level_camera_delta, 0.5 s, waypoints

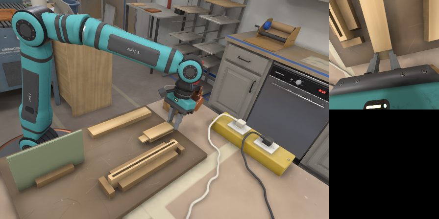R 111 525 662, -11 99 -13, -64 3 76, 27. Camera 584, 9 57 82, 99 -15 0

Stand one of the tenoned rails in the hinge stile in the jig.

R504410461497543440475
